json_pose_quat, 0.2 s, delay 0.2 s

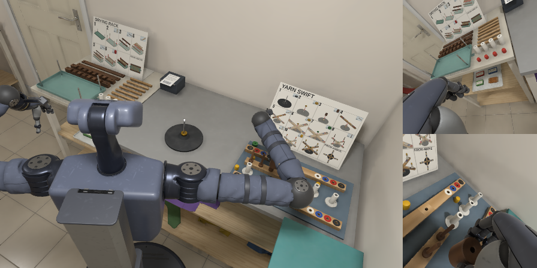R 318 -584 146, 0 0 -100, -35 -94 0, 33, tips 15 22 124, 21 70 126, 4 70 125, -13 64 122, -28 67 109. L 380 372 242, 0 0 -100, -100 0 0, 96, tips 15 12 123, 21 -106 124, 4 -106 125, -13 -107 122, -28 -104 102. Base. Camera -444 -218 1009, 72 -4 -69, 1 -100 7
{"right": {"position": [0.318, -0.584, 0.146], "rotation": [0.001, -0.985, 0.175, -0.001], "gripper": 0.033, "thumb": [0.015, 0.022, 0.124], "index": [0.021, 0.070, 0.126], "middle": [0.004, 0.070, 0.125], "ring": [-0.013, 0.064, 0.122], "little": [-0.028, 0.067, 0.109]}, "left": {"position": [0.380, 0.372, 0.242], "rotation": [0.000, -0.707, 0.707, 0.000], "gripper": 0.096, "thumb": [0.015, 0.012, 0.123], "index": [0.021, -0.106, 0.124], "middle": [0.004, -0.106, 0.125], "ring": [-0.013, -0.107, 0.122], "little": [-0.028, -0.104, 0.102]}, "base": [0.000, 0.000, 0.000]}

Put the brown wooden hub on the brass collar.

{"right": {"position": [0.332, -0.560, 0.175], "rotation": [0.000, -0.990, 0.142, 0.000], "gripper": 0.018, "thumb": [0.016, 0.038, 0.121], "index": [0.020, 0.059, 0.123], "middle": [0.004, 0.065, 0.124], "little": [-0.028, 0.066, 0.109]}}
